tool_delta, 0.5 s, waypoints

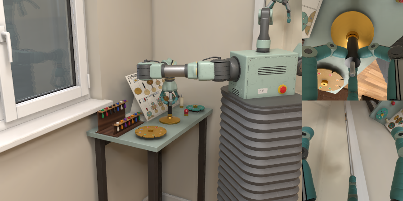R 648 114 1975, -10 91 41, -84 -30 46, 142, tips 0 -82 147, 71 41 147, -71 41 147. L 101 628 2060, 0 100 0, 84 0 55, 21, tips 0 18 131, 17 -9 131, -16 -8 131. Base. Camera 729, 0 28 96, 100 2 0

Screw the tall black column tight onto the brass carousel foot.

R500501500 L502501501500500654486t500489493i486510489m514507491 B500500500
